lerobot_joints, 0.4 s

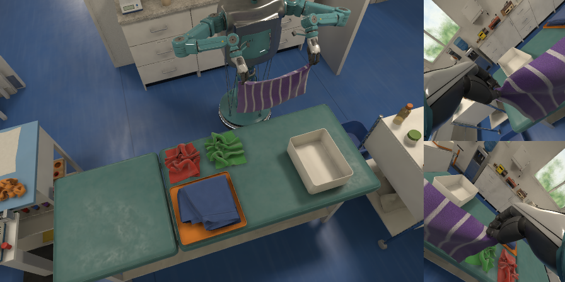R joints 109 59 -87 135 58 -84 78, 468 -205 1077, 15 0 -99, 99 0 15, 0, tips 14 51 120, 23 47 122, 3 58 125. L joints 88 55 -63 135 54 -95 70, 469 203 1078, 15 0 -99, -99 1 -15, 0, tips 15 -44 123, 21 -58 126, 3 -53 124. Torso joints 290. Base. Camera 1545 -623 2253, -54 10 -84, 28 96 -7
{"right_j1.pos": 109.0, "right_j2.pos": 58.8, "right_j3.pos": -86.9, "right_j4.pos": 135.4, "right_j5.pos": 58.3, "right_j6.pos": -84.4, "right_j7.pos": 77.8, "right_grip.pos": 0, "right_thumb_x.pos": 14.3, "right_thumb_y.pos": 50.7, "right_thumb_z.pos": 120.2, "right_index_x.pos": 23.2, "right_index_y.pos": 46.6, "right_index_z.pos": 122.2, "right_middle_x.pos": 2.7, "right_middle_y.pos": 57.8, "right_middle_z.pos": 125.3, "left_j1.pos": 87.8, "left_j2.pos": 55.5, "left_j3.pos": -63.0, "left_j4.pos": 135.1, "left_j5.pos": 54.3, "left_j6.pos": -94.5, "left_j7.pos": 70.4, "left_grip.pos": 0, "left_thumb_x.pos": 15.4, "left_thumb_y.pos": -44.0, "left_thumb_z.pos": 122.6, "left_index_x.pos": 21.4, "left_index_y.pos": -57.5, "left_index_z.pos": 125.9, "left_middle_x.pos": 3.1, "left_middle_y.pos": -53.4, "left_middle_z.pos": 124.0, "t1.pos": 290.0, "forward.pos": 0.0, "left.pos": 0.0, "turn_left.pos": 0.0}

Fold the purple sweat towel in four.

{"right_j1.pos": 109.0, "right_j2.pos": 58.8, "right_j3.pos": -86.9, "right_j4.pos": 135.4, "right_j5.pos": 58.3, "right_j6.pos": -84.4, "right_j7.pos": 77.8, "right_grip.pos": 0, "right_thumb_x.pos": 18.9, "right_thumb_y.pos": 68.7, "right_thumb_z.pos": 110.1, "right_index_x.pos": 19.4, "right_index_y.pos": 36.5, "right_index_z.pos": 116.1, "right_middle_x.pos": 4.4, "right_middle_y.pos": 47.2, "right_middle_z.pos": 119.9, "left_j1.pos": 87.8, "left_j2.pos": 55.4, "left_j3.pos": -63.0, "left_j4.pos": 135.1, "left_j5.pos": 54.2, "left_j6.pos": -94.5, "left_j7.pos": 70.4, "left_grip.pos": 0, "left_thumb_x.pos": 19.1, "left_thumb_y.pos": -70.2, "left_thumb_z.pos": 108.8, "left_index_x.pos": 19.6, "left_index_y.pos": -35.4, "left_index_z.pos": 115.4, "left_middle_x.pos": 4.2, "left_middle_y.pos": -46.1, "left_middle_z.pos": 120.5, "t1.pos": 290.0, "forward.pos": 0.0, "left.pos": -0.2, "turn_left.pos": 0.0}
